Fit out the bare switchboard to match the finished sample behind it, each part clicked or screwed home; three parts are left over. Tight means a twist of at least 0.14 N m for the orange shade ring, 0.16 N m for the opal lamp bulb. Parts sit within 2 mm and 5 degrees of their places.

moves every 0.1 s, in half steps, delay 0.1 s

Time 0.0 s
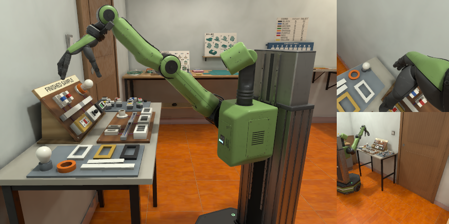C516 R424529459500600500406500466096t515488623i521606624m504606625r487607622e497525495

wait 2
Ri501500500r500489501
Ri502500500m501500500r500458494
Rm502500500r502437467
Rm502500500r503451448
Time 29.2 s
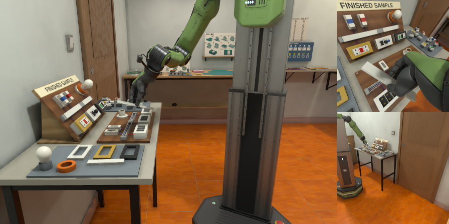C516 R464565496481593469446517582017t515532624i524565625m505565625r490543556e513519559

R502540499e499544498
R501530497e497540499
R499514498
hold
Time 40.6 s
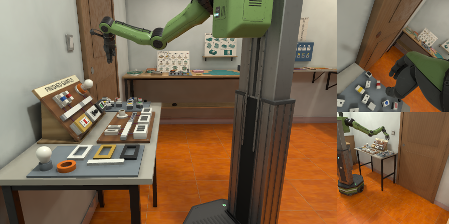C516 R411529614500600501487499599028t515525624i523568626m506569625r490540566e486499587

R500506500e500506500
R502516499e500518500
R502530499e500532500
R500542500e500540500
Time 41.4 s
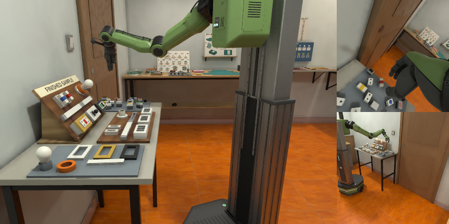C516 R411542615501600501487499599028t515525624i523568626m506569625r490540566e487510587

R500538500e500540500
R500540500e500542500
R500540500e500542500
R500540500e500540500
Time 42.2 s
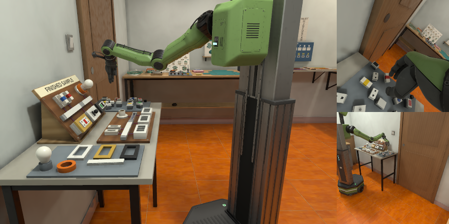C516 R411559614500600501487499599028t515525624i523568626m506569625r490540566e487528587

R500540500e500540500
R500536500e498538501
R500526500e498534501
R500510500e498520501
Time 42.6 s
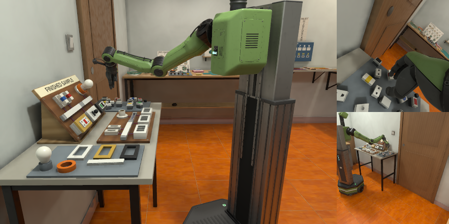C516 R411568614501600501487499599028t515525624i523568626m506569625r490540566e487537587

hold
hold
hold
hold
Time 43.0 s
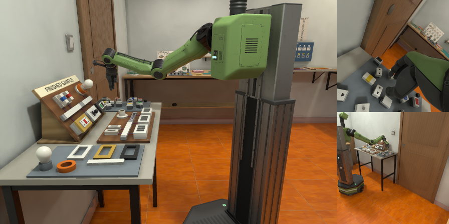C516 R411569615500600501487499599028t515525624i523568626m506569625r490540566e486539587

R499534498t500494500i501507500m500506500
R498566497500498500500t500493500
R498580497498498501500m500505500
R499576498498498501500
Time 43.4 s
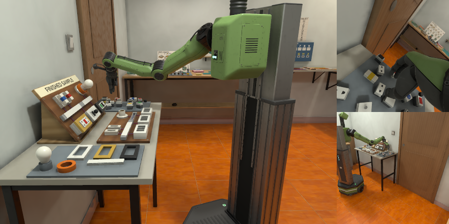C516 R410576614501600501486499599038t515521624i524574626m506574625r490540566e487541586

R499556498498498501500
R499536498
R500516500
hold
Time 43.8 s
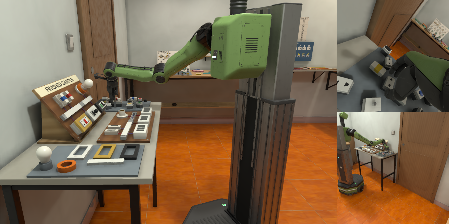C516 R410589614500600499485501599042t515518624i524575626m506575625r490540566e489545584

hold
Rt500501501i500499500m500499500
Rt500505499i499497499m500497499
Rt500501500i500499500m500499500
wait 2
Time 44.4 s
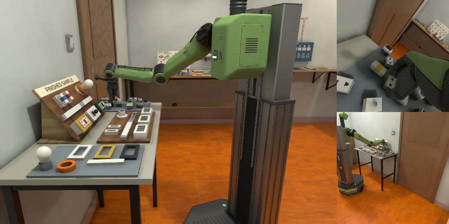C516 R410589614500600499485501599039t515520624i524574625m506574625r490540566e489545584

Rt500507500i500495500m500495500
Rt500509500
Rt500504500i500494500m500495500
Rt500498500i500497500
Rt502515496i499492498m500493497r500500499
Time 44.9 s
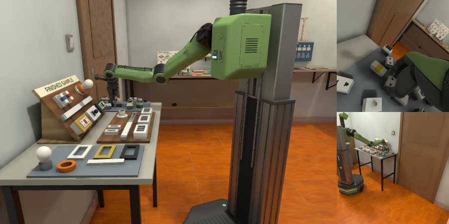C516 R410589614500600499485500599030t515524624i524569626m506570626r490540566e489545584

Rt504533488i498486495m500486494r500500497
Rt505544480i497480493m499481492
Rt505541480m499480491r500500497
R499484498t506541481i497479493m499478491r500500497
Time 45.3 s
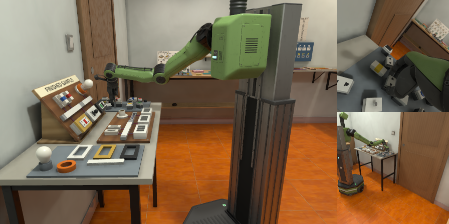C516 R410589614500600499485500599026t514528624i524568625m506569625r490540563e489545584

R500456500t506539482m499479491
R502434499504496499500t505536484i498480493m499480491r500500497
R506426491509488499500t504532487i498483495m499483493
R515440480514478500500t504529489i498485495m499485494r500501497
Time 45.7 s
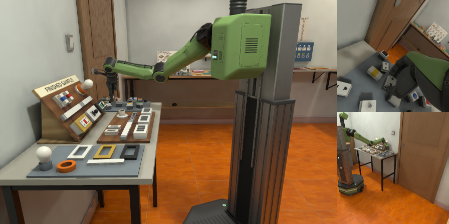C516 R410579614500600502483498598026t514528624i524568625m507568625r490540559e488543585

R525464466521466498500t504526491i498486496m499486495
R531488450522456497500t503524492i499487497m499487495r500501498
R534498436519454496500m499488495r500501499
R531500433515458497500t502523493i499488497r500501499
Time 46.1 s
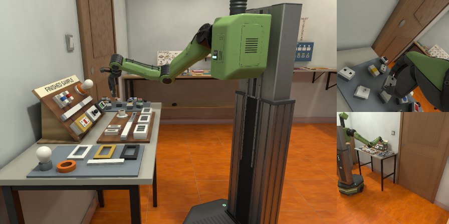C516 R416572606498599517457484589026t515527624i524568625m506568625r490542557e496547591

R526502439511466498500m500489496r500501499
R516502455503478498500t502524492
R504502478501490497500t502526491i498487496m500488495
Rt503526491
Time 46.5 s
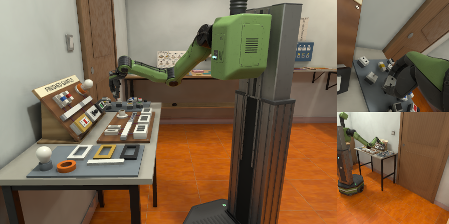C516 R421572595495597523439479576026t515527624i524568625m507568625r490543555e504551594

Rt503529490i498486496m499486495
Rt503530489i498485496
Rt503531488i498485495m499485494
Rt503530489
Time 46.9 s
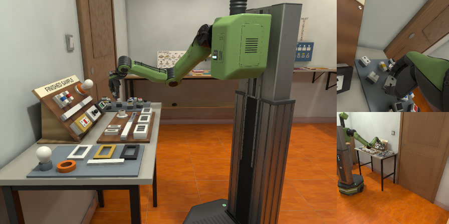C516 R421572595496597523438480576026t515527624i524568625m506568625r490543555e504551594

hold
Rt503529490i499486496m499486495
hold
hold
Rt503527490i498487496m500487495 B498500503
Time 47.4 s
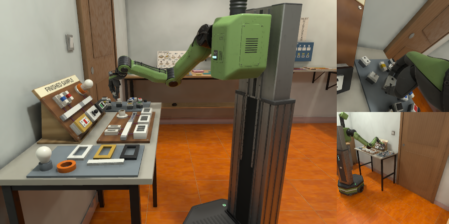C516 R421572595496597523438480576026t515527624i524568625m506568625r490543555e504551594

B493500511
B486500522
R502498499 B478499534
B470499546
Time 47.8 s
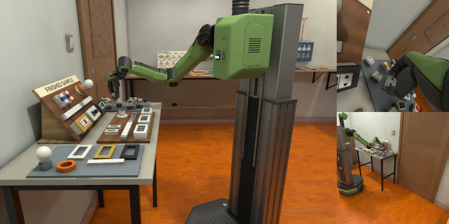C516 R421573590495597523435480573026t515527624i524568625m507568625r490543555e504551593

R502498496 B464498555
B459498562
B455497568
R500498500 B452497573
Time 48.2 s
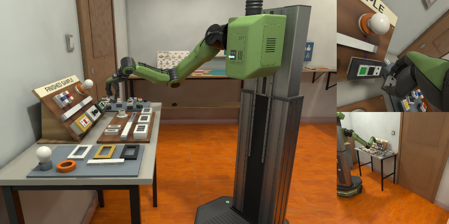C516 R424573568491597521423480561026t515527624i524568625m507568625r490543555e505551586

B450496576
R500500500498500501500 B448496578
B449496576
R500500500500498500500 B451497573
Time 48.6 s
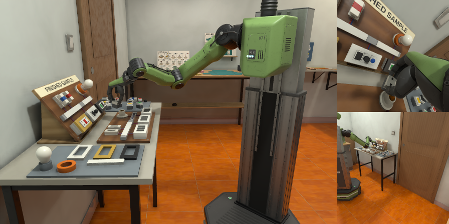C516 R435572540486597518411480541026t515527624i524568625m507568625r490543555e509551577

B454497569
R499502498500500500500 B457497564
B462498557
R500500500 B468498546
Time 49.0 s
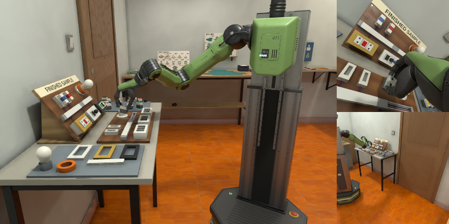C516 R449572519483597515404480521026t515527624i524568625m507568625r490543555e514551570

R498500501 B475499537
R497502499 B482499526
B490499515
R498502501
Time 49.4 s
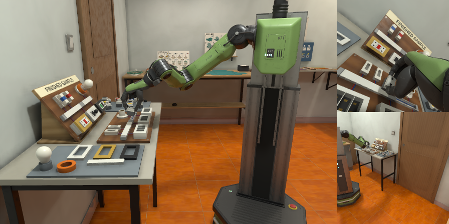C516 R458572510481597513403479512026t515527624i524568625m507568625r490543555e518551567

hold
hold
hold
hold
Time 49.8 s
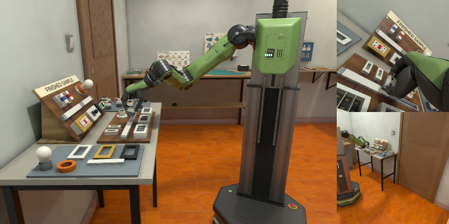C516 R457573510481597513403479511026t515527624i524568625m507568625r490543555e518551567

R515498468495496493500 B500500500
R529500436491490487500
R542504413489486483500
R548510407489484481500
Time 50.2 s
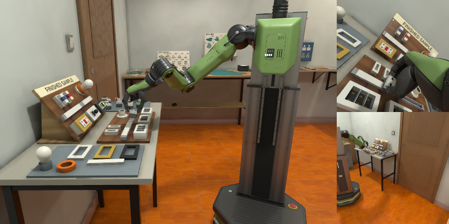C516 R462573501487599508401486508026t515527624i524568625m507568625r490543555e520553562

R536530429491488484500
R518546463496492491500
R508536487498496497500
hold
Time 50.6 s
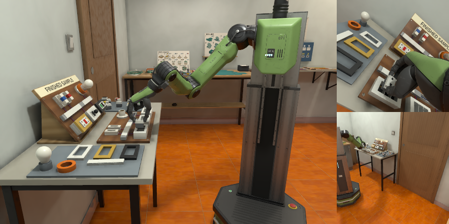C516 R469580488496600503400496500026t515527624i524568625m507568625r490543555e525558550

hold
R502498499500500500500
hold
R500502500
R500502500499502498500
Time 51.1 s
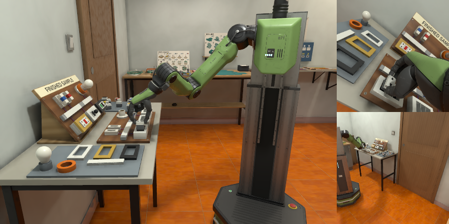C516 R469580488496600502400496499026t515527624i524568625m507568625r490543555e526559550

R500504500
R500506500
R500510500
R500510500
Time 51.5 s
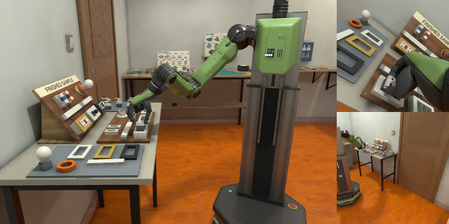C516 R469581488497600502400497501026t515527624i524568625m507568625r490543555e526559550

R500508500
R500506500
R500504500
hold
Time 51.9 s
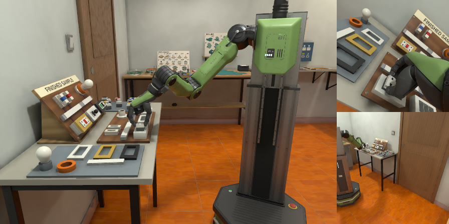C516 R469583488497600502400497500026t515527624i524568625m507568625r490543555e526560551

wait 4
R501500502
hold
hold
hold
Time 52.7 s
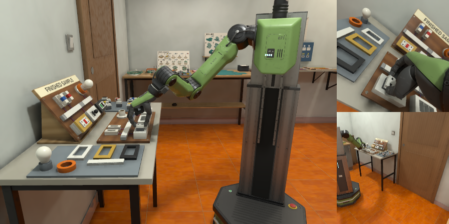C516 R469583488497600502400497500026t515527624i524568625m507568625r490543555e526560551

R500506500
R500514500
R501520502
R501520502499500498500
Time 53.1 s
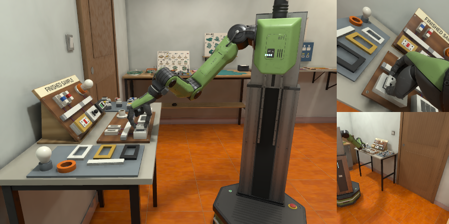C516 R469585488497600502400497500026t515527624i524568625m507568625r490543555e527560551

R500518500
R500520500
R501526502t503529490m499486495
R501532502t504530489i499486496
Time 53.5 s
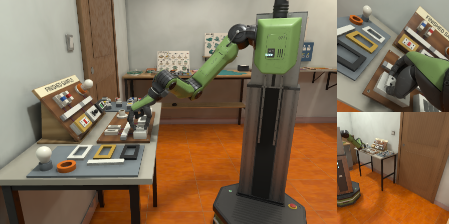C516 R469587488497600500400497500026t515527624i524568625m507568624r490543555e527561552

R501532502502500496500t503531488i498484495m499485495
Rt504532487i498483495m499484494
R499522503t504533487
R499510503503500498500t504534486m499483494
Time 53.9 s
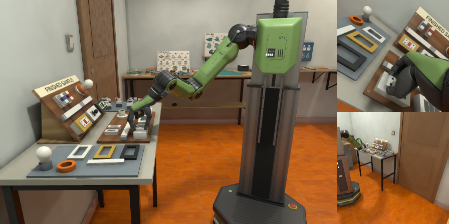C516 R469587488497600500400497500026t515527624i524568625m506568624r490543555e528561552

R501500502i498482494
R501492502
R501492502t504533487i497483495m500484494
R501492502500500500500t503532488i497484495
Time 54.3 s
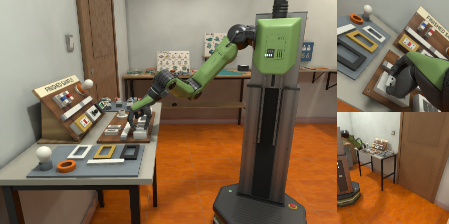C516 R469587488498600502400498500026t515527624i524568625m506568625r490543555e527561551

Rt503530489m499485495
Rt503528490i498485496m499486495
Rt502521493i499489497m499489496
R501496502t500507498i500496499m500496498
R501500502t500499500i500501500m500501500
Rt500498500i500502500m501502500
R500492500t500498500i499503500m500503500
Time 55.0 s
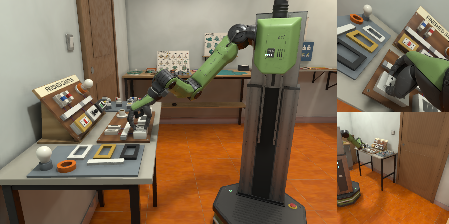C516 R469587488498600502400498500029t515526624i524569625m506569625r490543555e527561552

R500466500501502502500t500497500i500504500m500504500
R498438501501504502500t500493500i500506500m500506500r500498505
R484430516503514501500i500503500m500503500r500497506
R465438534503526501500r500498506
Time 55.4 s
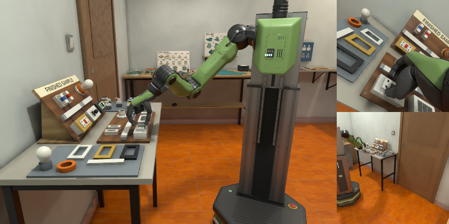C516 R469580489497600502400497501038t515522624i524574625m507574625r490542557e526559550

R447460553500540500500t500499500r500500505
R437480567498550501500r500500504
R438490569497552499500r500500503
R446490563497550499500
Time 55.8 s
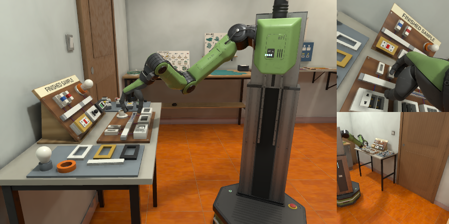C516 R458571499498600503404497529043t515518624i524576625m507576625r490540564e518551550

R462492550497542499500
R474494537497530499500
R487496521500516500500
R498500508500506500500
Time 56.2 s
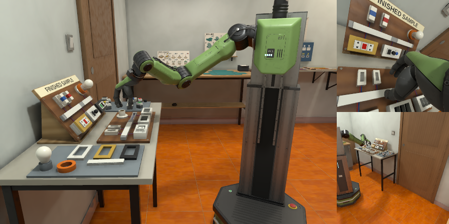C516 R449569509500600501418499557043t515518624i524576625m507576625r490540566e514545550

hold
R502500499
B500500499
B501500494
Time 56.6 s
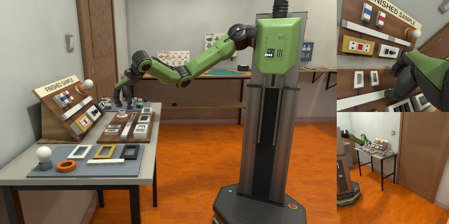C516 R449569510500600501420499559043t515518624i524576625m507576625r490540566e514545550

B502500483
B504500470
R499500503 B505500458
R498500504 B506500448
